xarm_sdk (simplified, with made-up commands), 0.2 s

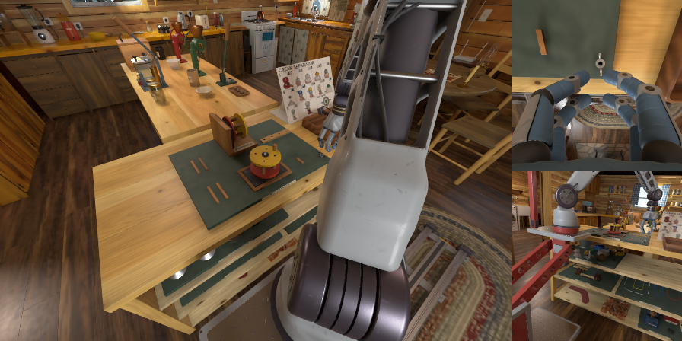R 628 -461 917, 0 0 -100, 5 -100 0, 16, tips 18 -16 147, 18 16 147, -18 16 147, -18 -16 146. Base. Head -34 44. Camera 279 144 1385, 59 -40 -70, -56 -83 0
arm.set_servo_cartesian([628.2, -461.0, 916.8, 179.9, -0.2, 2.9])
arm.set_gripper_position(107)
arm.move_thumb(18.4, -16.0, 146.5)
arm.move_index(18.4, 15.9, 146.7)
arm.move_middle(-18.4, 15.7, 146.6)
arm.move_ring(-18.4, -15.7, 146.5)
base.move(0.0, 0.0, 0.0)
head.move(-34.3, 44.4)

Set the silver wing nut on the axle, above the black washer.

arm.set_servo_cartesian([625.9, -469.8, 907.5, 179.6, -0.3, 6.7])
arm.set_gripper_position(108)
arm.move_thumb(18.4, -16.4, 146.2)
arm.move_index(18.4, 16.1, 146.9)
arm.move_middle(-18.4, 15.9, 146.4)
arm.move_ring(-18.4, -16.0, 146.3)
base.move(0.0, 0.2, 0.0)
head.move(-34.2, 44.4)
